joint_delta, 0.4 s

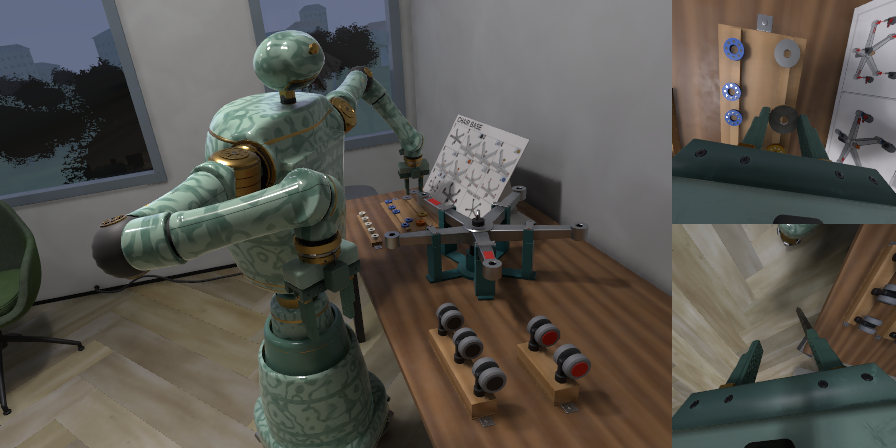R joints 85 89 -67 118 -128 122 -169, 370 -441 300, 0 0 -100, 42 91 0, 63. L joints 43 109 -91 100 98 -43 -52, 167 650 79, -8 15 -99, 87 50 1, 39. Torso joints 299. Base. Camera 684 -954 737, -44 80 -41, 90 42 -13

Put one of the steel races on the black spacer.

L485530653646496329684462 B500500500
